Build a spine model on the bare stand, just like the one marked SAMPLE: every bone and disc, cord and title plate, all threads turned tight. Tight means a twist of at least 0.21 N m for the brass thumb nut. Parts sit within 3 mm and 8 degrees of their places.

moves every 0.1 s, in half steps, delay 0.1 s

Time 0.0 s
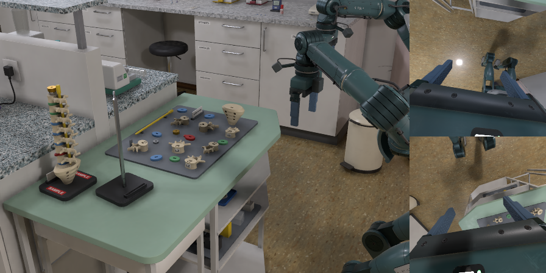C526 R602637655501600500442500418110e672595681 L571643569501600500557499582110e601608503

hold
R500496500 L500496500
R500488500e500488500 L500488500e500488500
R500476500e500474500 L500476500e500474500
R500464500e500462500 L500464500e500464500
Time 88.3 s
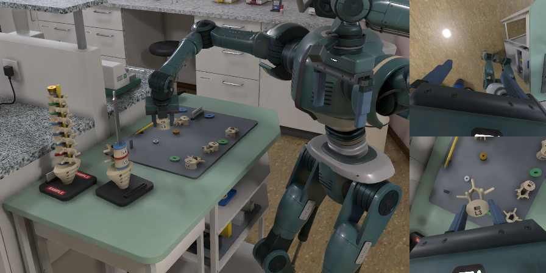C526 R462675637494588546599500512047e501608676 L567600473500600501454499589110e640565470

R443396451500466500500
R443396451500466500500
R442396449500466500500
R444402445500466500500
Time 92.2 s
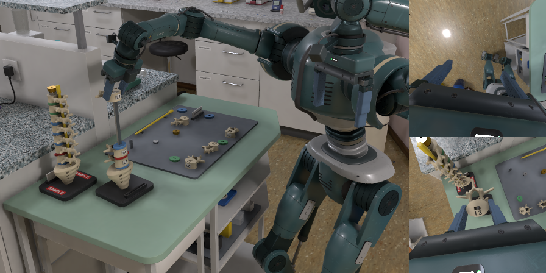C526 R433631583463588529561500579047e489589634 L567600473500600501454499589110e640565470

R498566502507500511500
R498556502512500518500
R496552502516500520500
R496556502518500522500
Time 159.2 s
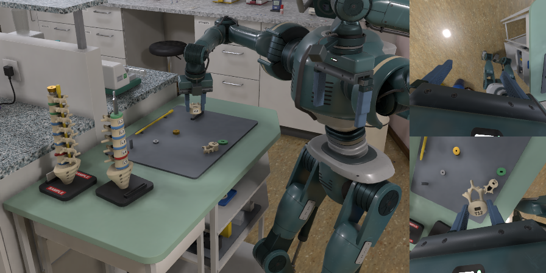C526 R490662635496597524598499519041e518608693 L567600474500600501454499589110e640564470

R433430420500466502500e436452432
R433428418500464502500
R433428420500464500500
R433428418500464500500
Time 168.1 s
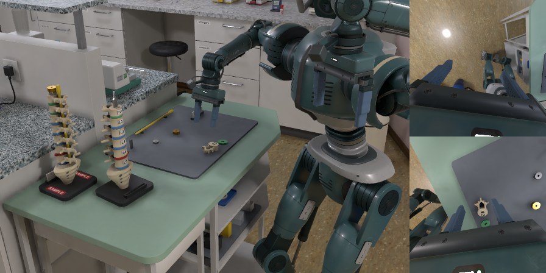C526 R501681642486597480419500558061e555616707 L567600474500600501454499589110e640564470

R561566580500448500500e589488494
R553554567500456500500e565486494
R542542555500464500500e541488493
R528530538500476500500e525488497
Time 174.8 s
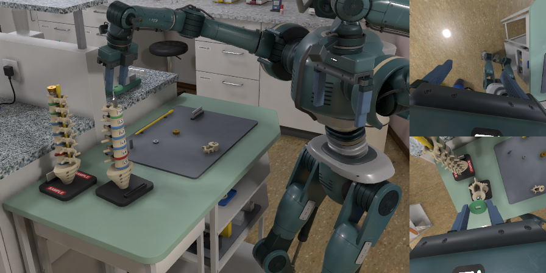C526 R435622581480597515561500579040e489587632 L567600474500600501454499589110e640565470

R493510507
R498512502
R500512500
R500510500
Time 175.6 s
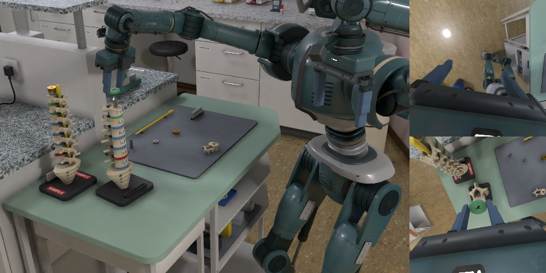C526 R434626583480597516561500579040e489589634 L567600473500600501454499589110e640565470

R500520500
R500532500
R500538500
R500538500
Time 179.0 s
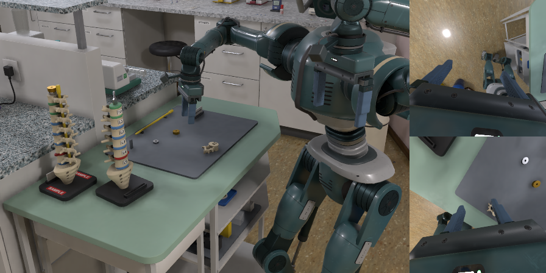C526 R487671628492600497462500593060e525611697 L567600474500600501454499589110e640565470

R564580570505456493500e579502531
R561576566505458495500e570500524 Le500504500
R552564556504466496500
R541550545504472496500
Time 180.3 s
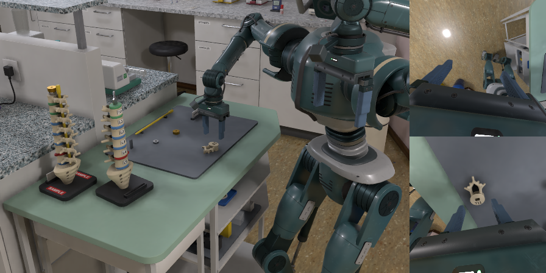C526 R507696651500600500424500565060e547609706 L567600473500600501454499589110e640565470

R500536498
R498540498500502500500
R498536500
R500524500
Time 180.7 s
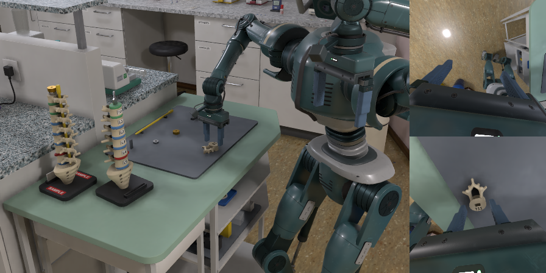C526 R507704651500600500424500565052e543610705 L567600473500600501454499589110e640565470

R500516500
R500510500
R500506500
hold
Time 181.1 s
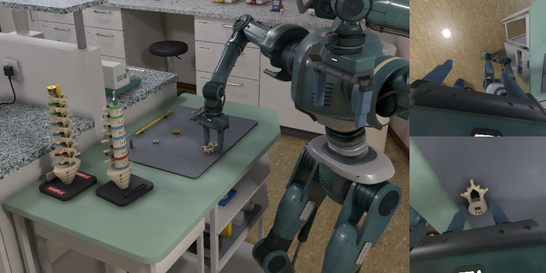C526 R507708651500600500424500565052e540610704 L567600473500600501454499589110e640565470

hold
R500500500500500500484
hold
hold
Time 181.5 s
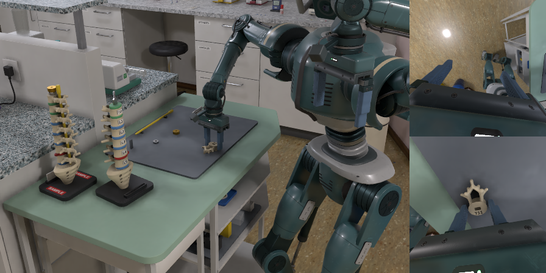C526 R507708651500600500424500565042e540610704 L567600473500600501454499589110e640565470

hold
hold
R500500500500500500496
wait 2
R498480500
R496458498500502500500
R489434487500512500500e525502509
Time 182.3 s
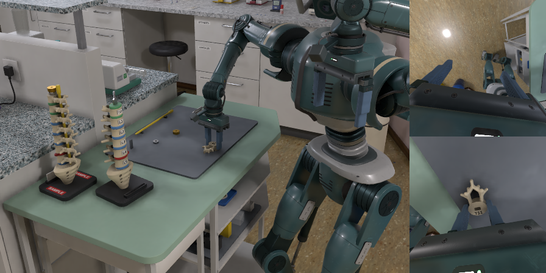C526 R507706651500600500424500565039e541610704 L567600474500600501454499589110e640565470

R479418473500522500500e514510504
R465406460500534500500
R456400450500542500500
R452394446500546500500
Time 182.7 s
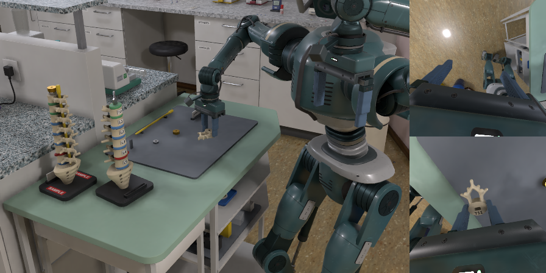C526 R503690646500600500435500576039e543611705 L567600474500600501454499589110e640565470

R450392446498546498500
R448392444498546498500
R448394444500546500500
R447398439500548500500
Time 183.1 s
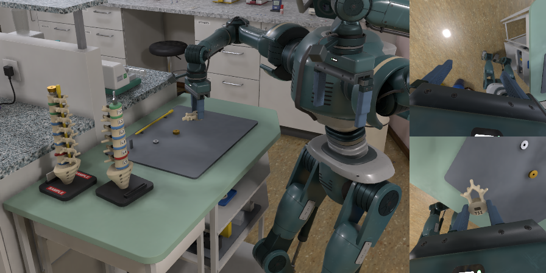C526 R492667634500600500464500593039e530611700 L567600474500600501454499589110e640565470

R443402437500548500500
R438408432500548500500e416460430
R434414428500546500500
R430418425500546500500
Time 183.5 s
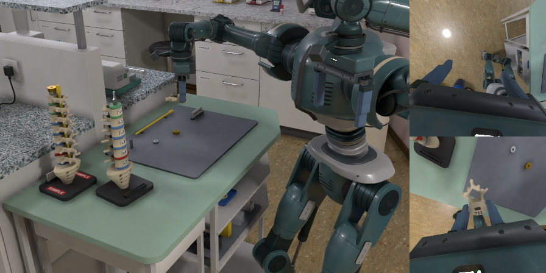C526 R480646621500600500498500600039e512606688 L567600474500600501454499589110e640565470

R431424423500546500500
R427428421500546502500
R427438419500546502500
R427452417500544500500e464454399
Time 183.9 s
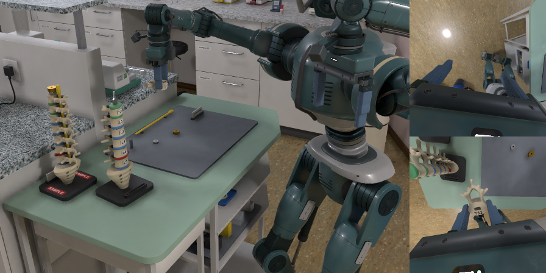C526 R465629604501600500532500595039e497596669 L567600474500600501454499589110e640565470

R429468421500540502500e475452402
R444482443500530502500e487468426
R464492464500520502500
R482498484
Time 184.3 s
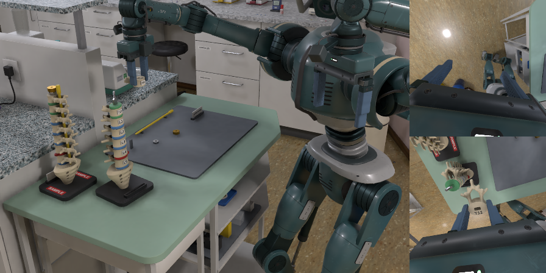C526 R451621588501600501558499582039e491587648 L567600473500600501454499589110e640565470

hold
hold
hold
hold
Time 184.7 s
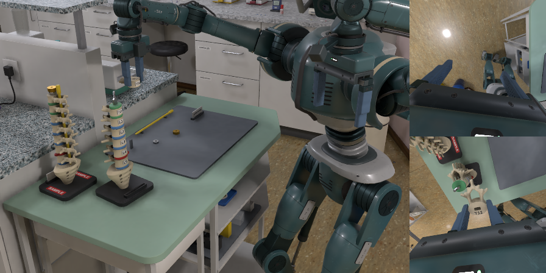C526 R449621586500600500561500579039e491587645 L567600474500600501454499589110e640565470

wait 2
R486500498
R470500494
R459502491500500502500
R455502491
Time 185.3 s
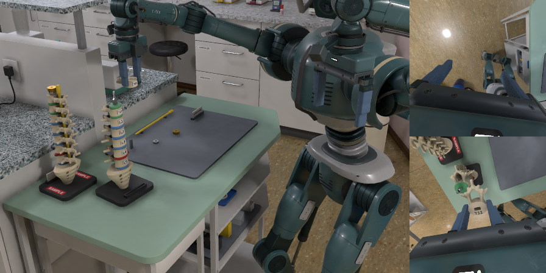C526 R446621585501600500561499579039e491587643 L567600474500600501454499589110e640565470

R455502491
R459502491502498502500
R469504492
R482504496
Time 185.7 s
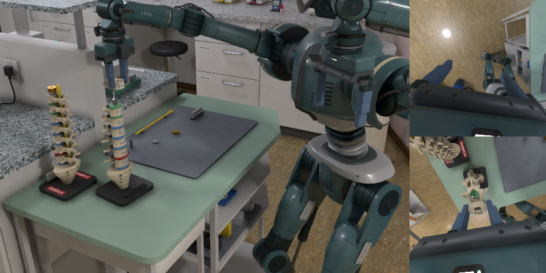C526 R437622583500600501560500580039e490587634 L567600474500600501454499589110e640565470

R492508499
R498512500
R500512500
R500510500
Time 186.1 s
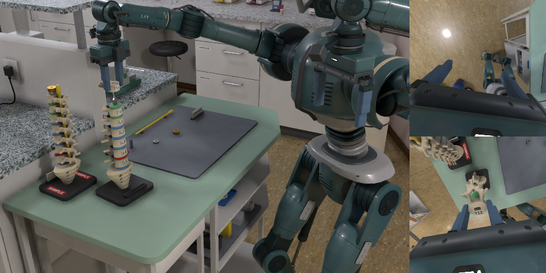C526 R434624583499600501560500580039e489587631 L567600474500600501454499589110e640565470

hold
hold
hold
hold
R500508500
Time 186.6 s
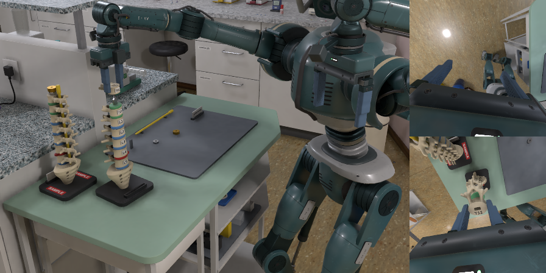C526 R434625583499600501560500580039e489588632 L567600473500600501454499589110e640565470

R500518500
R500528500
R500532500
R500530500
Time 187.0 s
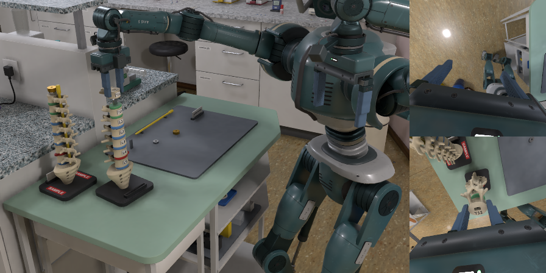C526 R434629583499600501560500580039e489590633 L567600473500600501454499589110e640565470

R500526500
R500518500
R500512502
hold
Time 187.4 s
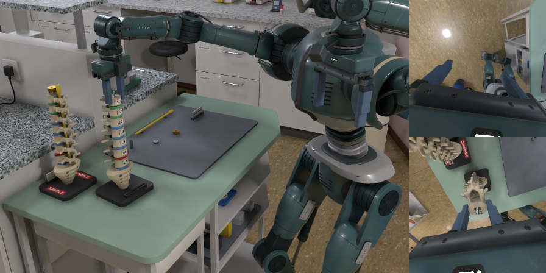C526 R435634583499600501560500580039e488592634 L567600473500600501454499589110e640565470

R500502500
hold
hold
R500502500500500500514
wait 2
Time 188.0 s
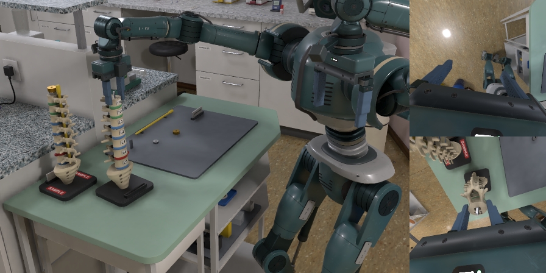C526 R435634583499600501560500580040e488592635 L567600473500600501454499589110e640565470

hold
R507492495
R522480482
R535464478
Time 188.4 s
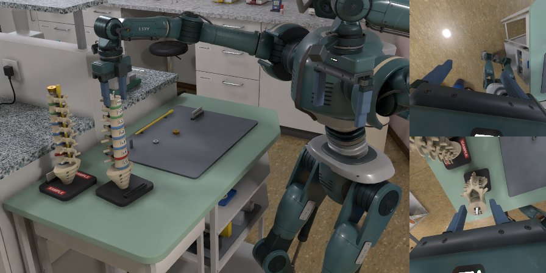C526 R435634582499600501560500580053e488592635 L567600474500600501454499589110e640565470

R540448487
R536440506
R529444530500496500500
R520466549502492502500
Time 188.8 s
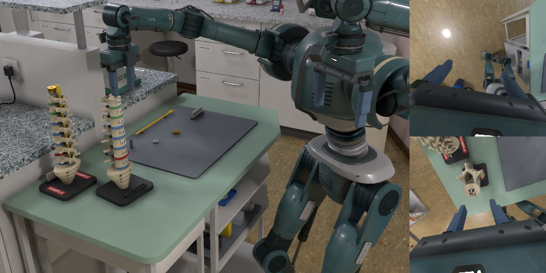C526 R443624580499600501560500580053e489588637 L567600473500600501454499589110e640565470

R513504564504486504500
R509542576505480507497
R506570583507476511500
R506586587507474511500
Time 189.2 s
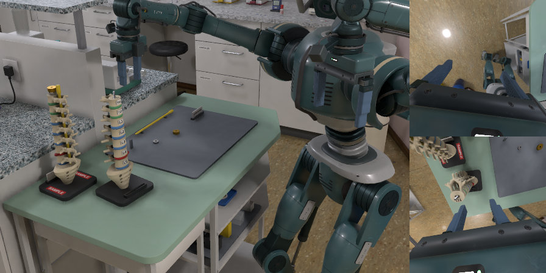C526 R446624593495600503552500586053e492589650 L567600473500600501454499589110e640565470

R508592590507472511500e533542595
R506590587505472511496e542536590
R506590589505472513500e548542586
R506588589505472513500e553548581
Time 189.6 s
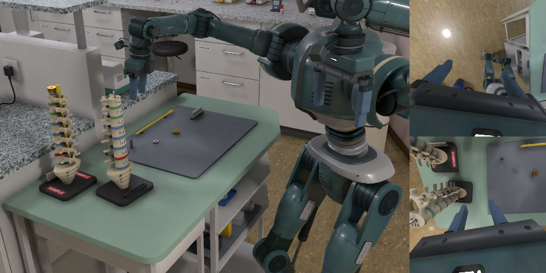C526 R447642612485599505533500594048e498598671 L567600474500600501454499589110e640565470

R506588587503472512500e560542576
R506590587503472512497
R508590588503474512500
R506588587500474514500
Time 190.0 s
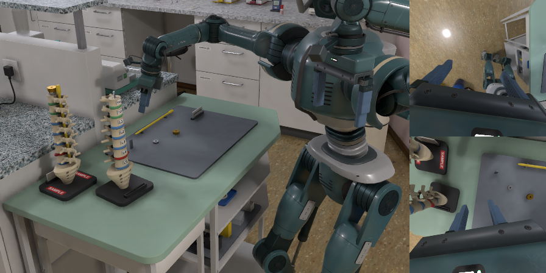C526 R448662631475597503513500599045e511607687 L567600474500600501454499589110e640565470

R506588587500472514500
R506588587500472514500
R506586585499474512500
R505576575499476512497
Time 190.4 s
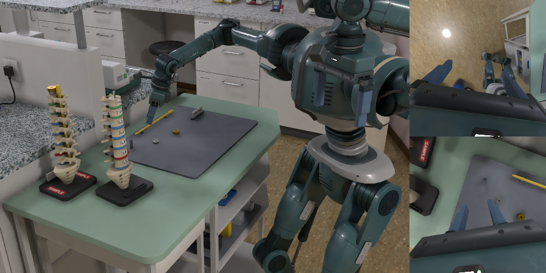C526 R449681650465594497492500600045e525612698 L567600474500600501454499589110e640565470

R505564563499480510500
R505546547499486508500
R502528530499492506500
R500516516500496502500
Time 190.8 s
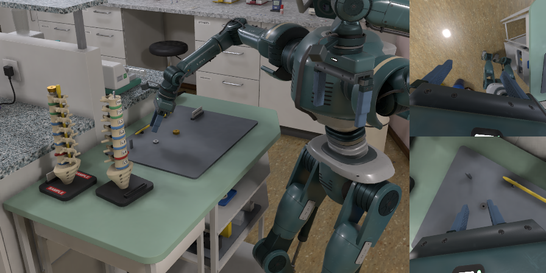C526 R450695664460591491477500597042e533612701 L567600474500600501454499589110e640565470

R499506506500498500500
hold
hold
hold
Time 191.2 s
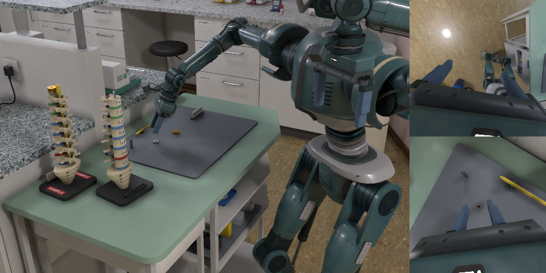C526 R450697666459591490475500597042e533612701 L567600474500600501454499589110e640565470

hold
R500512498498500500497
R500526498498500500492
R500538498500500500500
R498542498
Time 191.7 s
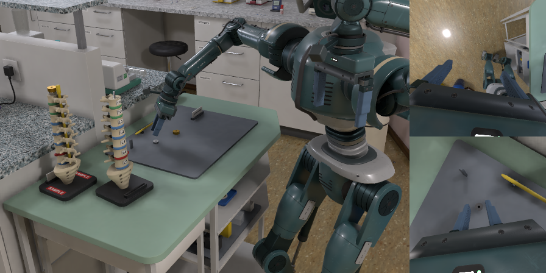C526 R451700666459591489475500597034e532612701 L567600474500600501454499589110e640565470

R500536500
R500524500
R500516500
R500512498
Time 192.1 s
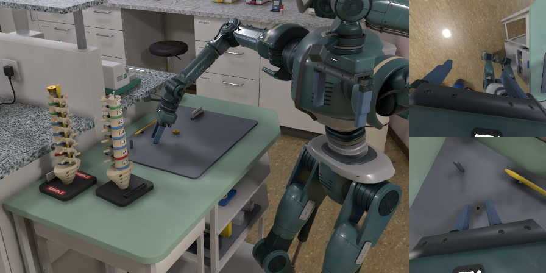C526 R450707666459591489475500597034e528613699 L567600474500600501454499589110e640565470

R500506500
hold
hold
R500500500500500500484
hold
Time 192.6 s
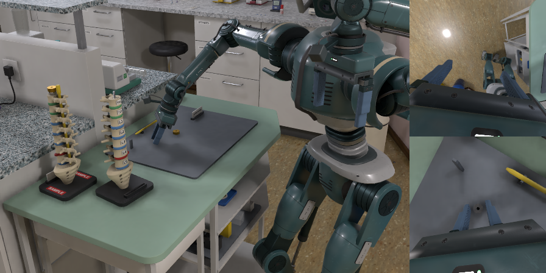C526 R450708665459591489475500597034e527613698 L567600474500600501454499589110e640565470

hold
hold
hold
hold
R500480498
